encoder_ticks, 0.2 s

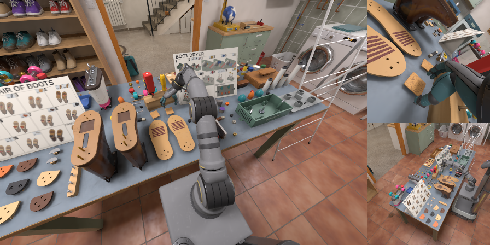R joints 12 47 -1 53 38 89 -105, 564 -2 50, 0 2 -100, 3 100 2, 59, tips 13 3 104, 18 75 106, 3 75 105. Torso joints 384. Base. Head -22 50. Camera 12 130 552, 60 -24 -77, -37 -93 0
2186,2587,2042,2650,2480,3057,855,59,13,3,104,18,75,106,3,75,105,384,0,0,2048,1799,2617

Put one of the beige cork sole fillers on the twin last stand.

2184,2595,2045,2646,2478,3058,847,59,13,3,104,18,75,105,3,75,105,384,0,0,2048,1799,2616
